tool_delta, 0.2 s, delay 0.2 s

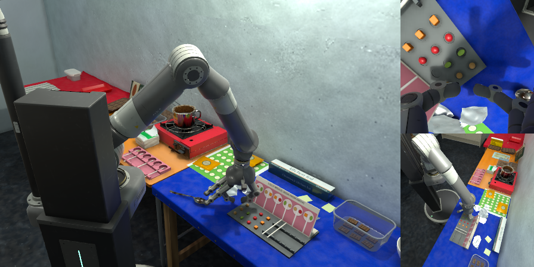R 142 873 1089, -4 100 0, -100 -4 2, 21, tips 0 -24 158, 30 124 157, 0 21 161, -30 125 157. Base. Camera 917, 0 46 89, 100 1 0

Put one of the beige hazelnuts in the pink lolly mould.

R511489508501500499500t500500500i500500500m500499500r500501500 B500500500
